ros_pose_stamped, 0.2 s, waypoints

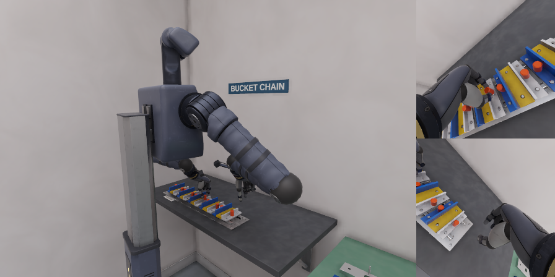R 349 -64 149, 0 0 -100, 90 43 1, 17, tips 15 24 124, 15 70 126, 6 43 74, -10 40 66, -22 39 59. L 296 202 73, 3 0 -100, -98 -19 -2, 4, tips 15 -33 124, 16 -61 125, 7 -45 62, -10 -43 56, -22 -42 51. Base. Camera -322 -890 617, 50 85 -18, 86 -51 -2
right_pose: {position: {x: 0.3487, y: -0.0643, z: 0.1488}, orientation: {x: 0.536, y: 0.844, z: 0.003, w: 0.001}}
right_gripper: {position: 0.0174}
right_thumb: {thumb_x: 0.0150, thumb_y: 0.0239, thumb_z: 0.1245}
right_index: {index_x: 0.0150, index_y: 0.0695, index_z: 0.1255}
right_middle: {middle_x: 0.0062, middle_y: 0.0431, middle_z: 0.0737}
right_ring: {ring_x: -0.0100, ring_y: 0.0403, ring_z: 0.0660}
right_little: {little_x: -0.0216, little_y: 0.0389, little_z: 0.0593}
left_pose: {position: {x: 0.2956, y: 0.2022, z: 0.0729}, orientation: {x: -0.770, y: 0.638, z: -0.010, w: 0.008}}
left_gripper: {position: 0.0045}
left_thumb: {thumb_x: 0.0151, thumb_y: -0.0335, thumb_z: 0.1236}
left_index: {index_x: 0.0155, index_y: -0.0610, index_z: 0.1248}
left_middle: {middle_x: 0.0069, middle_y: -0.0449, middle_z: 0.0624}
left_ring: {ring_x: -0.0101, ring_y: -0.0433, ring_z: 0.0555}
left_little: {little_x: -0.0219, little_y: -0.0417, little_z: 0.0505}
base: {forward: 0.0000, left: 0.0000, turn_left: 0.000}

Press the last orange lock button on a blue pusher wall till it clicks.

right_pose: {position: {x: 0.3485, y: -0.0644, z: 0.1488}, orientation: {x: 0.536, y: 0.844, z: 0.003, w: 0.001}}
right_gripper: {position: 0.0171}
right_thumb: {thumb_x: 0.0151, thumb_y: 0.0236, thumb_z: 0.1251}
right_index: {index_x: 0.0148, index_y: 0.0690, index_z: 0.1255}
right_middle: {middle_x: 0.0058, middle_y: 0.0439, middle_z: 0.0739}
right_ring: {ring_x: -0.0100, ring_y: 0.0404, ring_z: 0.0661}
right_little: {little_x: -0.0210, little_y: 0.0390, little_z: 0.0589}
left_pose: {position: {x: 0.2948, y: 0.2017, z: 0.0738}, orientation: {x: -0.770, y: 0.638, z: -0.010, w: 0.008}}
left_gripper: {position: 0.0000}
left_thumb: {thumb_x: 0.0163, thumb_y: -0.0474, thumb_z: 0.1191}
left_index: {index_x: 0.0174, index_y: -0.0478, index_z: 0.1200}
left_middle: {middle_x: 0.0069, middle_y: -0.0450, middle_z: 0.0624}
left_ring: {ring_x: -0.0102, ring_y: -0.0436, ring_z: 0.0554}
left_little: {little_x: -0.0215, little_y: -0.0417, little_z: 0.0505}
base: {forward: 0.0001, left: 0.0000, turn_left: 0.000}
